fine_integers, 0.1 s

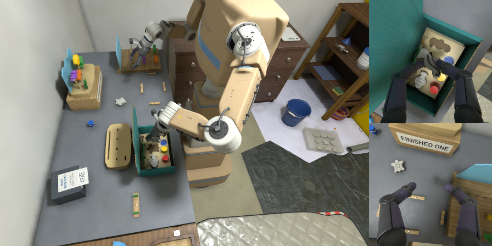R 443 -197 169, 59 1 -81, 13 -99 9, 60, tips 0 -39 146, 0 38 147. L 359 278 100, 29 -24 -93, -87 -47 -15, 22, tips 0 19 146, 0 -20 146. Base. Camera 361 814 926, -15 -58 -80, -98 17 7
44297,-19736,16919,29394,2356,9588,5993,0,-3867,14624,0,3785,14658,35934,27783,9957,25803,-15855,5819,2249,0,1926,14556,0,-1983,14621,0,0,0

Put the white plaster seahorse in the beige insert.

44296,-19720,16918,29408,2352,9593,6012,0,-3888,14627,0,3791,14696,36110,25524,9339,26767,-12141,6463,779,0,857,14172,0,-440,14071,13,-19,2
